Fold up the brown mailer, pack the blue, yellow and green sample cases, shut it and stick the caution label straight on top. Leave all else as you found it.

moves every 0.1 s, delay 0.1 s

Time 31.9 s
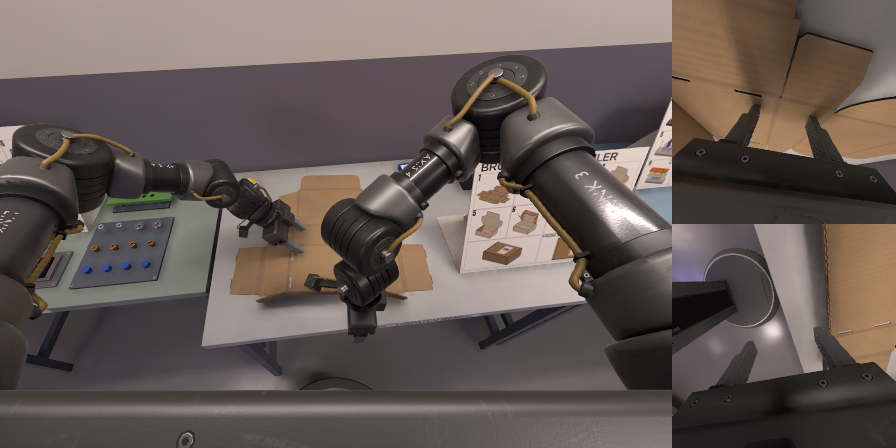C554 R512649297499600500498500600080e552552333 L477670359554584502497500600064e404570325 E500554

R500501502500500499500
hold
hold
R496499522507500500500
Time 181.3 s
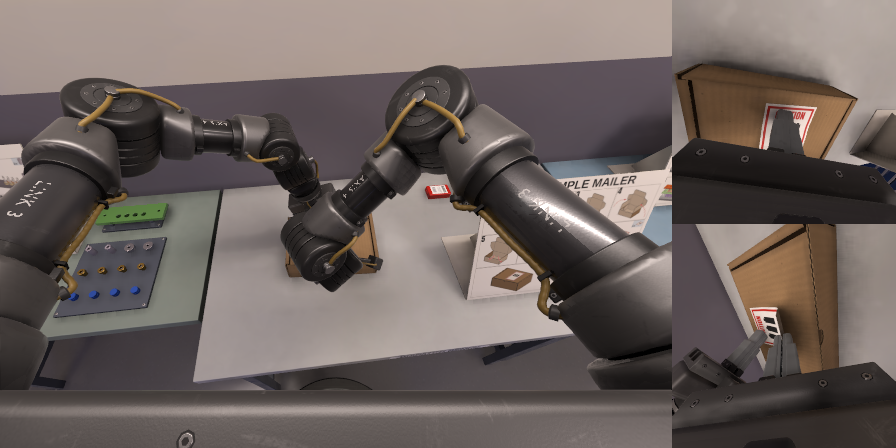C554 R499649343497577564504564423000e532552327 L496654361531595502595469505000e427558332 E500554

hold
hold
hold
hold
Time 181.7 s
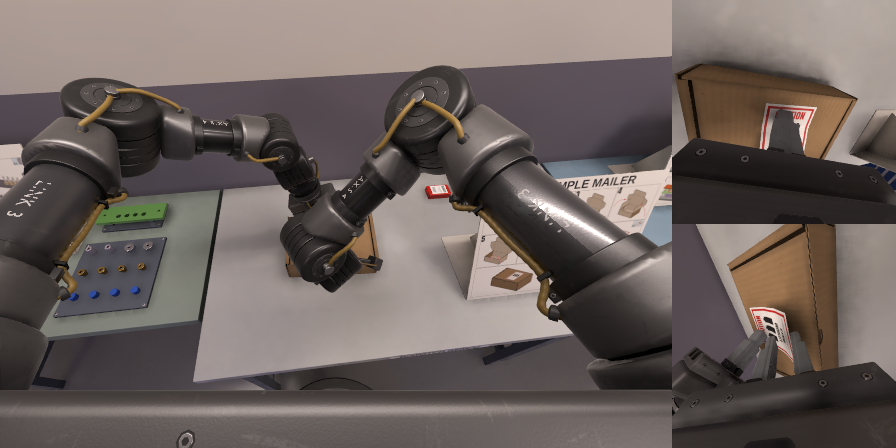C554 R499649342497577564504564424020e532552327 L496654361531595502595469505000e427558332 E500554

R501497498
R501491493
R501485488
R501483486e487483494
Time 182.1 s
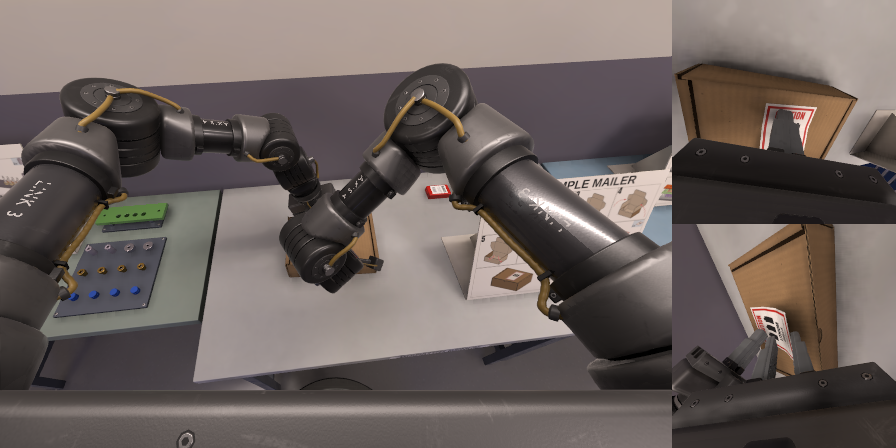C554 R499648341497577564504564424020e531551327 L496654361531595502595469505000e427558332 E500554

R510482489497500500500e495472497
R528482495493500499500e524466507
R544481499489500499500e552466515 L501500500500500500500
R551481500487500499500e572469517 L501495500
